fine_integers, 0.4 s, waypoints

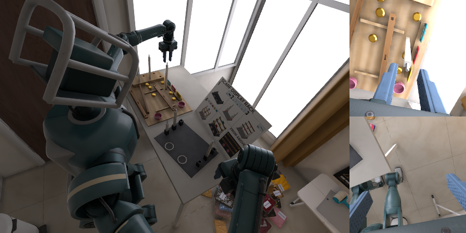R 379 -300 328, -1 -2 -100, 1 -100 2, 110. L 468 589 267, 0 0 -100, 98 21 0, 30. Base. Camera 129 -400 869, 27 61 -74, 94 -33 8
37901,-30020,32765,31236,145,-128,11000,46825,58890,26668,19693,24461,-16,3027,0,0,0

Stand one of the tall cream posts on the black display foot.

37913,-29982,32769,31233,148,-129,11000,46696,58800,20348,19797,24370,-32,3027,2,-4,-1
